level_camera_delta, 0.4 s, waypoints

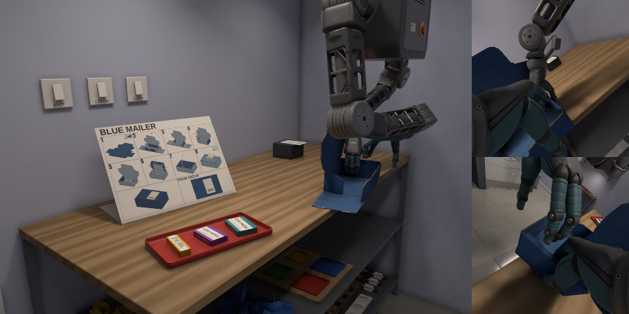R 464 383 1374, 3 99 10, -35 11 -93, 7, tips 16 39 123, 21 60 125, 4 61 124, -12 59 121. L 535 322 1300, -9 98 19, 63 20 -75, 90, tips 15 6 124, 21 -99 125, 4 -99 125, -12 -100 121. Base. Camera 1194, -1 23 97, 100 2 0

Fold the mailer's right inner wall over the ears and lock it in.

R500502500500500500493t498508498i500492498m500499500r500500500 L503504505502497498499t499500500i500500500m499500500r500500500 B500500500
